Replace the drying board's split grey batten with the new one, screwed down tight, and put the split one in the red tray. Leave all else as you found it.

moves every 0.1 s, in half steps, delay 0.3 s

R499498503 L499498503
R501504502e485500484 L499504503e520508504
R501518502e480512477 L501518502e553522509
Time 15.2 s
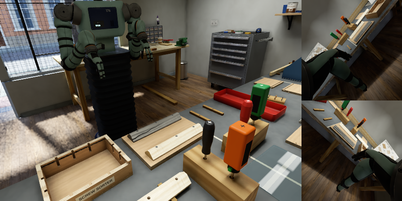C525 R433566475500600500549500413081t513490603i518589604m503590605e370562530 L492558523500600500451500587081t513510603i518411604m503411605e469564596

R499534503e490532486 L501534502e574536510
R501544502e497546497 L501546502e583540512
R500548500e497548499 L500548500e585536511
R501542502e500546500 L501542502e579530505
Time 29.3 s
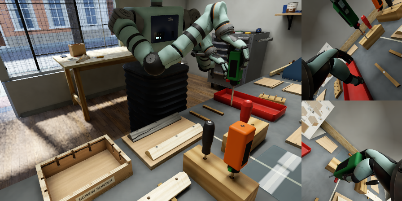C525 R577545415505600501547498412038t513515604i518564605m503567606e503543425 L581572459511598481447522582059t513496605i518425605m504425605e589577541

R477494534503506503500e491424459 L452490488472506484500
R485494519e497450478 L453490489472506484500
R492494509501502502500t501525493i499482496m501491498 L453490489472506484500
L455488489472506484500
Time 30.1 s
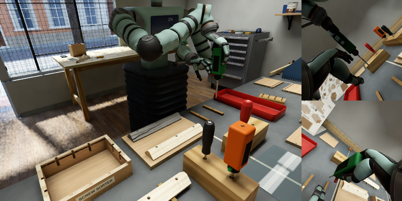C525 R569545430504600499540497409038t513515604i517564605m504567606e498527414 L562567452530575441465566566059t513496605i518425606m504425605e594575539

L506496479
L509496487
hold
hold
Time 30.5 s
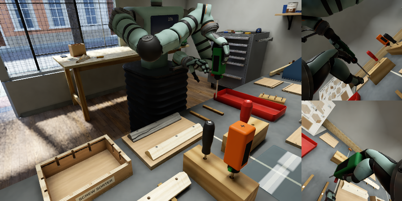C525 R569545430504600499540497409038t513515604i517564605m504567606e499526414 L558566448534564431472577558059t513496605i518425606m504425605e595574534

hold
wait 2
L499496503
L497496503
hold
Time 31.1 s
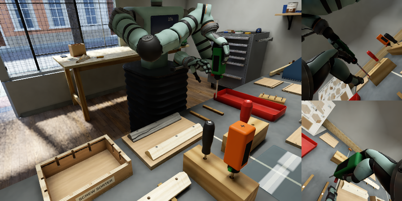C525 R569545430504600499540497409038t513515604i517564605m504567606e499526414 L559566447534564431472576558059t513496605i518425606m504425605e596573533

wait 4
L504502492
L507504483
L509502481
L510498484
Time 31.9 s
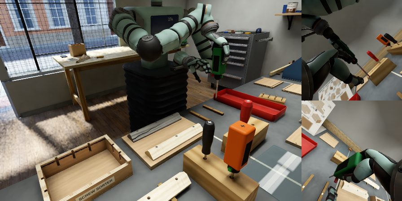C525 R569545430504600499540497409038t513515604i517564605m504567606e499526414 L559565447534564431472576558059t513496605i518425606m504425605e596573534

L509496489
L508498491
L505498494
L499496503
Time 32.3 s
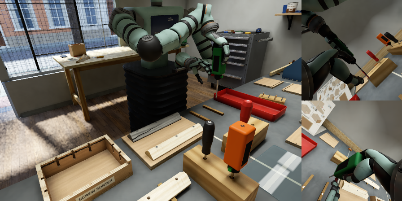C525 R569545430504600499540497409038t513515604i517564605m504567606e499526414 L561567443534564431472576558058t513496605i518425606m504426605e597572532

L490496514e501500502
L482498522e495504506
L486498517
hold
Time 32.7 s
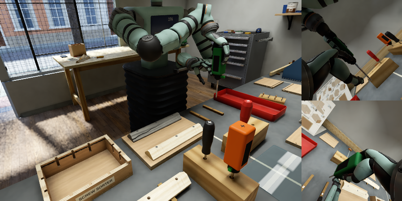C525 R569545430504600499540497409038t513515604i517564605m504567606e499526414 L562566442534564431472576558059t513496605i518425606m504425605e598572531

hold
hold
B500498500
B500493500
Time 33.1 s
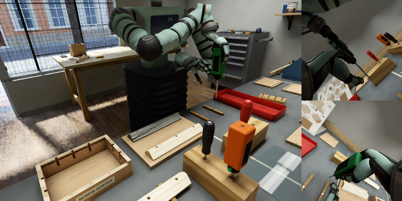C525 R569545430504600499540497409038t513515604i517564605m504567606e499526414 L560567444534564431472576558059t513496605i518425606m504425605e597573532

B500487500
B500479500
B500472500
B499465501
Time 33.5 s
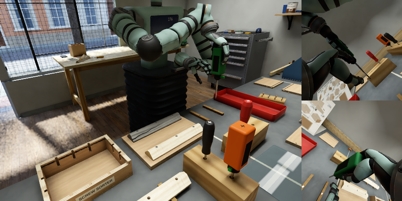C525 R568545430504600499540497409038t513515604i517564605m504567606e497526413 L559567443533564431472576558059t513496605i518425606m504425605e596572531

L494498500 B499459501
B499453501
B499448500
B499443500
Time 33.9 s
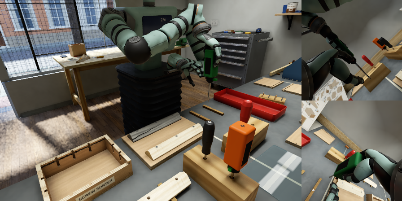C525 R556545422504600499541497409038t513515604i517564605m504567606e487527407 L547567436534565431472576558059t513496605i518425606m504425605e586573525

R496494499 B500439501
B500436501
B499433501
B499431501
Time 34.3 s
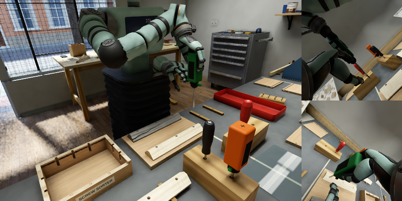C525 R537545409504600499541497409038t513515604i517564605m504567606e469526394 L528567423534564431472576558059t513496605i518425606m504425605e567573513

B499430501
B499430500
B499429500
B499431501
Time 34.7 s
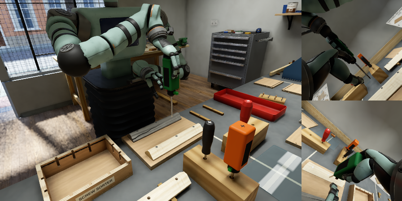C525 R512544392504600499541497409038t513515604i517564605m504567606e445526378 L503567406534564432471576558059t513496605i518425606m504425605e542573496

B499432501
B499435501
B499438501
R501494504500500500500 L501496504 B499443501
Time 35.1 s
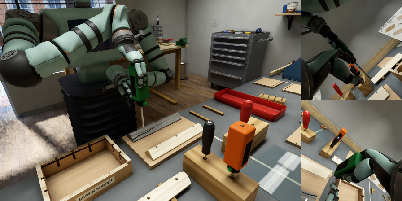C525 R483545373504600499541497409038t513515604i517564605m504567606e413526356 L474567387534565432471576558059t513496605i518425606m504425605e510573475

B499448500
Ri500481495m500491498 B499452500
B500458501
B500464501
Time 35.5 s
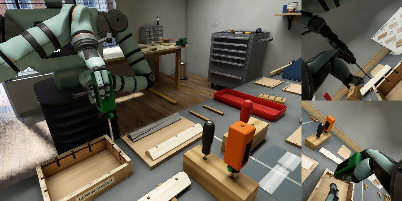C525 R464544360504600499541498409038t513515604i517564605m504567606e397526345 L455566374535565432471576558059t513496605i518425606m504425605e493573464

B499471500
R502496506 B499478500
B500485500
B500492500
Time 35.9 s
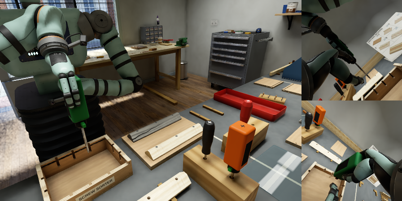C525 R448545349504600500542498409038t513515604i518564605m504568606e379526333 L439567363535565432471576558059t513496605i518425606m504425605e475573452

hold
hold
hold
hold
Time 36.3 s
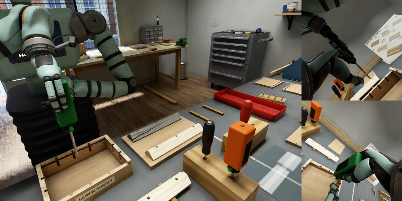C525 R445545347504600499542498409038t513515604i518564605m504568606e375526330 L436567361535565432471576558059t513496605i518425606m504425605e472573450

hold
L513498509505498503500t500503500i500497500m500497500
L538500520510498505500t500507500i500493500m500493500
R497494503500492500500 L560502532515496508500e540486540
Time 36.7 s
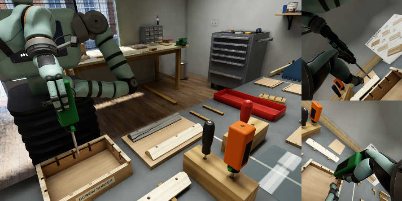C525 R445545347504600499542498409038t513515604i518564605m504568606e375527330 L436566361535564432471576558059t513496605i518425606m504425605e472573449

R496494501500484500500e489526504 L576502537518494511500e546478548
R492496500500478500500e480528502 L587506532523494512500e549472550
R489496497500470500500e475530499 L594510519527494513500e550466541
R486496496501466502500e470528499 L592516494528492516500e546464515
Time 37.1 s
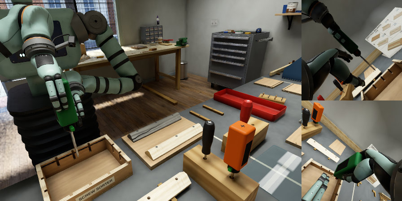C525 R445544347504600500547498412038t513515604i518564605m504568606e374529331 L449568367532574440465568565072t513503605i518418606m504419605e479570458

R486494496501464502500e471530503 L586522467528492516500e539464484
R488494495500464500500e473534506 L575524445528494516500e531468459
R488496495500464500500 L569526431526496517500e524470442
R486496496501464502500 L565528425526496515500e519468431
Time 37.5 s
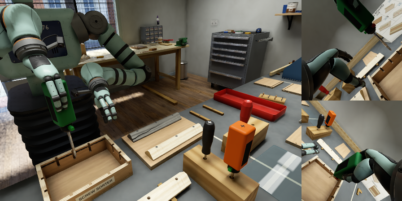C525 R443544346503600501565499424038t513515604i518564605m504568606e369534330 L467572368526586456456551574072t513503604i518418606m504418605e488564463

R486496496503464501500 L562528424526496515500e513466427
R487496498502464499500 L560528425524496516500e508464424
R487494498500464500500 L559530427524496516500
R487494498500464500500 L555538433521498512500
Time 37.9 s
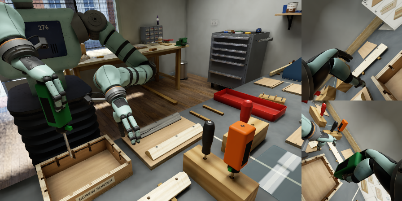C525 R440544345502600503585500447038t513515604i518564605m504568606e362542332 L484580351514597478447526581073t513503604i518418606m504418605e494555448

R489496497501464502500 L547546442518498509500
R489494497501464502500 L534550456513498507500
R489494497502466499500 L522548468508500506500
R489494499502470499500e495512506 L512538479505500503500
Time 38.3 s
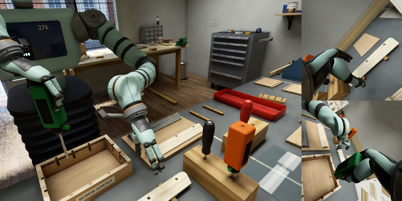C525 R438544344501600504596500473038t513515604i518564605m504568606e359545333 L496589336503600495444506582072t513503604i518418606m504418605e493548432

R491494499500476500500 L507528489
R494496500501482502500t503525493 L503514497
R494496502501488502500 L500502500500502500500
R497494503500494500500
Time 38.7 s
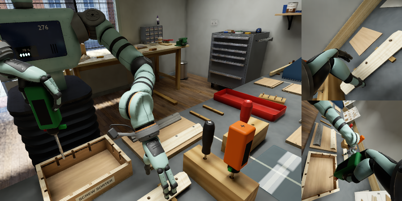C525 R436544343500600505600500494038t513515604i518564605m504568606e357546333 L500598331500600500443500582072t513503604i518418606m504418605e489547425

hold
hold
hold
hold
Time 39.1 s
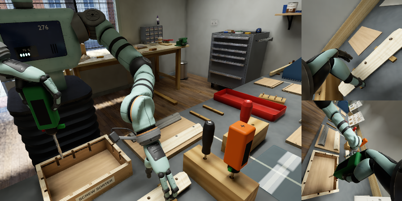C525 R435544343499600505600501502038t514515604i518564605m504567606e357546333 L500599330500600500444500583072t513503604i518418606m504418605e488547424

hold
L499512503t500495500i500504500m500505500
L499528504
L499534504499498498500t500495500i500504500m500505500
L499532503t500495500i500504500m500505500
L499524503t499495500i500504500m500505500
L497516503t499495500i500504500m500505500
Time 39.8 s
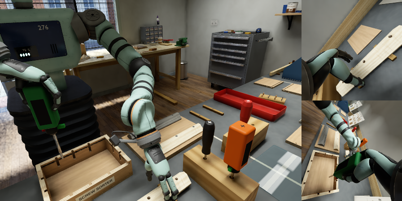C525 R436544343499600505600501502038t514515604i518564605m504567606e357546333 L500603330500600500444500583066t513500605i518421606m504422605e487548424

R499496503 Lt500496500i500504500m500505500
L499498503t500496500i500504500m500505500
Lt500496500i500504500m500505500
Lt500496500i500504500m500505500
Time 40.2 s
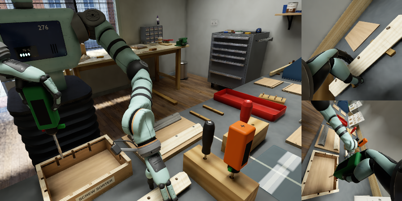C525 R436544343499600505600501502038t514515604i518564605m504567606e357546333 L500609331501600500443500582055t513495605i518426606m504427605e485550423

Lt500496500i500504500m500505500
Lt500501500i500504500m500499500
Li500505500m500499500
Lt500499500i500501500m500501500
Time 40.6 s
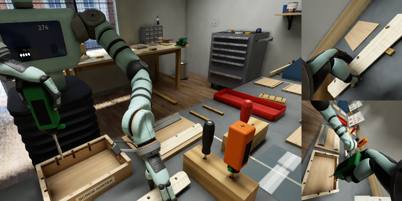C525 R436544343499600505600501502038t514515604i518564605m504567606e357546333 L500609331501600500443500582046t513491605i518432606m504433606e485550423

Lt501487499i500506499m500506499
Lt502476496i500512498m500509498
Lt502469493i500517496m500510497
Lt502471493m500510497
Lt502470492i499519496m500512497
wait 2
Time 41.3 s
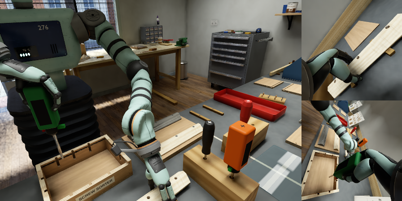C525 R436544343499600505600501502038t514515604i518564605m504567606e357546333 L500609331501600500443500582042t513489605i518434605m504434605e485550423

hold
hold
L499494503
hold
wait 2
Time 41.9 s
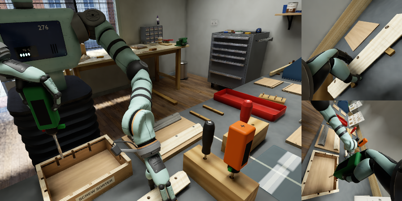C525 R436544343499600505600501502038t514515604i518564605m504567606e357546333 L500609331501600500443500582042t513489605i517434605m503434605e485550423

L499476503
L498452501
L498432501e521478502
L498418507e527474506
L494420527e530482522
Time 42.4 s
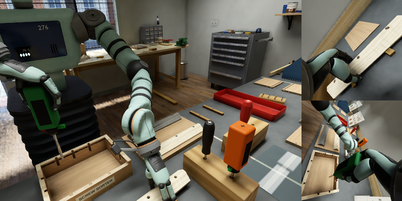C525 R436544343499600505600501502038t514515604i518564605m504567606e357546333 L500607331501600500443500582042t513489605i517434605m503434605e486550424

L490432549
Rt501525493i499481494m500492499 L484458576501498502500
L480478596
L479490603
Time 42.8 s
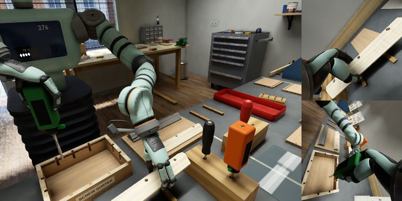C525 R436544343499600505600501502038t514515604i518564605m504567606e357546333 L500590334501600499443501582042t513488604i517434605m503434605e494545430

L478492599503498501500
L481494588t501471492
L485494572
L487496552
